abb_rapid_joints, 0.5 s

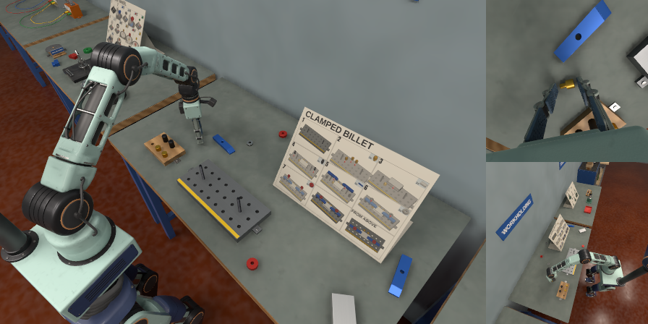R joints -9 53 6 78 -6 49 -115, 613 133 31, 1 0 -100, -74 -67 -1, 48. Torso joints 406. Base. Camera -47 -609 869, 54 43 -73, 56 -82 -7
MoveAbsJ [-9.0,52.8,6.2,77.9,-6.4,49.2,-115.3], vmax, fine, tool0;
g_MoveTo 47.7;
Set_torso [406.2];
Set_base [0.0,0.0,0.0];

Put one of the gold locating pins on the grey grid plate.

MoveAbsJ [-8.7,49.8,6.7,77.7,-6.3,52.4,-115.3], vmax, fine, tool0;
